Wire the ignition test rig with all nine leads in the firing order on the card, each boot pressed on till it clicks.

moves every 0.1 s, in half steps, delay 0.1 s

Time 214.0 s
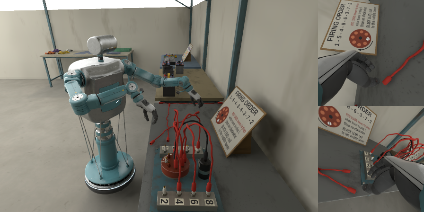C524 R486637500503600504582500443032t515523624i521570625m504570625e397597482 L574653599527593525433500574031t515476625i521430626m504430626e494619653

R506574506475488518500e530514523 L518504522506508494500
R503574506481492512500 L509504514504506496500
R501566501489494506500 L503504506503504497500
R500540500
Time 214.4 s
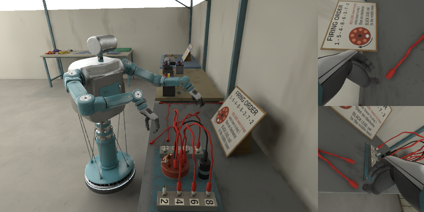C524 R486652500494599490586500449032t515523624i521570625m504570625e402601486 L577654602531591526437500577031t515476625i521430626m504430626e494619655

R500516500499500501500 L500500500
hold
hold
R499508504503498497500 L496516499
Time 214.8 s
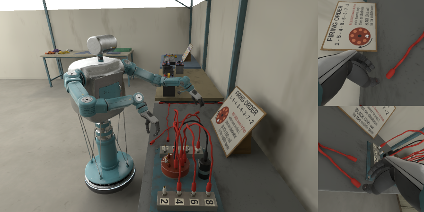C524 R486654500493599489586500449032t515523624i521570625m504570625e402602486 L577654602531591526437500577031t515476625i521430626m504430626e494619655

R500520508506496497500 L490532496
R499538513507496496500 L486550495
R500548514508496494500 L489558495
R499552513507496496500 L491558497
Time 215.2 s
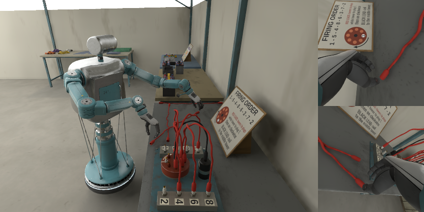C524 R486661503496600493587500451032t515523624i521570625m504570625e400607487 L574663601531591526437500577031t515476625i521430626m504430626e491623655

R499548507506498497500 L497546500
R500540503e499514504 L500532500
R500532500 L500520500
R500520500
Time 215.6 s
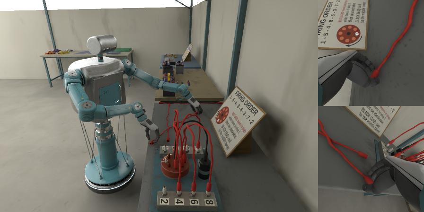C524 R486670504498600496588500452032t515523624i521570625m504570625e399611488 L574670601532591526437500577031t515476625i521431625m504430626e490625654

R500514500 L499506501t500501499i500499500
hold
hold
Li500499500
hold
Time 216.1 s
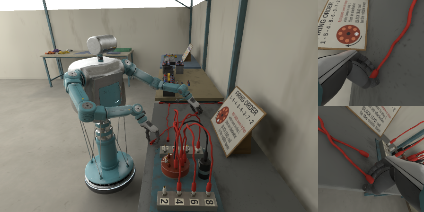C524 R486671504498600496588500452032t515523624i521570625m504570625e399611488 L574671601532591526437500577032t515477624i521430625m504430626e490625654

Rt500503500i500498500m500497500 Lt500498500i500501500m500504499
Rt500505500i500496500m500495500 L501502501t500496500i500503500m500506499
hold
Rt500505500i500496500m500495500 Lt500496500i500504500m500505500
Rt500505500i500496500m500495500 L499502501t500497500i500504500m500504500
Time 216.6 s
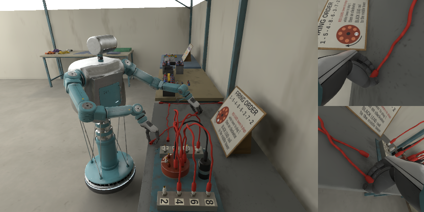C524 R486671504498600496588500452025t515526625i521566625m504565625e399611488 L574671601532591526437500577024t515473624i521432625m504436625e490625654

Rt500506500i500496500m500495500 Lt500497500i500504500m500504500
Rt500506500i500496500m500495500 Lt500497500i501505500m500504500
Rt500507499i500496500m500495500 Lt500497500i501505500m500504500
Rt500508499i500496500m500495500 Lt500497500i500506500m500505500
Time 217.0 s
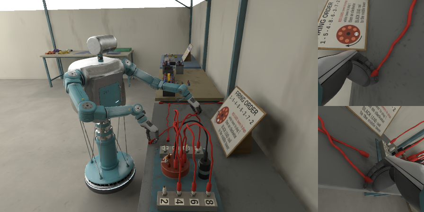C524 R486671504498600496588500452016t515529625i521561625m504559626e399611488 L574670601532591526437500577017t515470624i521436626m504441625e490625654

Rt500503499i500495500m500500499 Lt500501500i500506500m500499500
R500500500t501504499i500499500m500498499 L501500501i500507500
R501482501t501512497i500495498m501496498 L500482500499498501500i500507499
R501460501503500497500t502520494i500491496m501493497 L500460500496496504500t500499500i500503499m500501500
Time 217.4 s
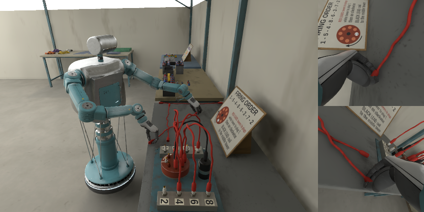C524 R486670504498600496588500452014t515530625i521560626m504559626e399611488 L574669601531592526436500577016t515472624i521442626m504440625e490625655

R504436504511504494500t502524492i499487495m501491497 L498436496492494509500t501490498i500505498m500503499
R506426506518506490500m500491496 L494424492488490516500t501485496i499507497m500505498
R509414508524508487500t502522492i499487495e485470481 L491412486481486520500t501489497i499506498m500503499
R509406508526510484500e485468481 L488404486477482525500t501488497i499508497m500504499
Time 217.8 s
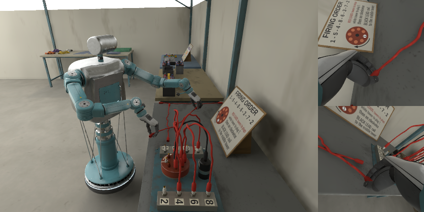C524 R488655506505600507586500449012t515532625i521559625m504558625e397606484 L573654599520596519431500572013t515470624i521442626m504442625e493620654

R507402510528510482500e484472482 L484402485477482525500t502487496i500509496m500504498
R505406510528510482500e483478483 L480404481475484523500t502486496i500510496
R502410510528508482500 L472408477474484522500t502485496
R497410509528508482500 L468410475472482523500
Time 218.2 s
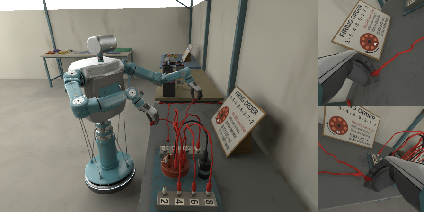C524 R489635508519595526582500443012t516532625i521559625m504558625e393601481 L568634595502600502422500563012t515470624i521442625m504442624e497613652

R496412510528510479500 L464412474472482521500
R493416510528510479500 L461414471472482521500e508480494
R492420512526510481500 L457416470471482519500
R493420510525510480500e480488489 L455420469471482519500t500486496i499510497
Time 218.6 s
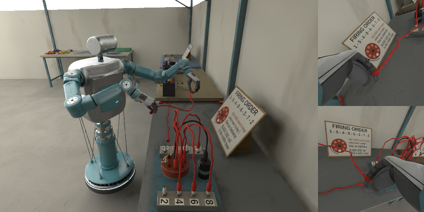C524 R489616511534584542578500437012t516532625i521559625m504558625e389599478 L559616588489597481415500552012t516469624i521442625m504442624e499609650

R492424512526510478500 L451424465469484518500t500485495
R490428510526508478500t500521493 L448426465471484516500t500486496
R493432513525508477500 L447430463469484515500t501486496
R495432514523510478500t499515495i500491496m501494497 L447432463468482514500
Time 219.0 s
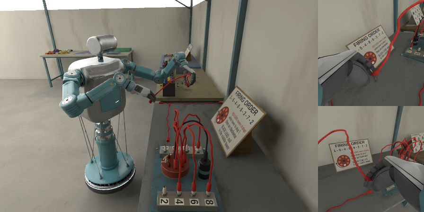C524 R488600514550568553573500432012t516532625i521559625m504558625e385598477 L548600580482589458409500541012t515469624i521441626m504442624e499609647

R495436517523510478500 L445436462468482514500
R496440518523510475500i500491497 L445440462468482514500
R501446520523510475500 L445444459468484511500
R503448523522510477500e507510504 L447450460468484511500
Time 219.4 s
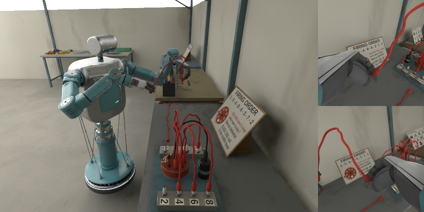C524 R488586518564549559568500426013t515531625i522559625m504559625e385600477 L536586571481575436404500528012t515469624i521441626m504442624e498612641

R509454525521510475500 L448454462466484509500
R512460528522510474500 L448460459468482508500
R516468529522508474500t500517495i499491497m500493497 L449468460468482505500
R518476531519508474500 L455476463468484505500
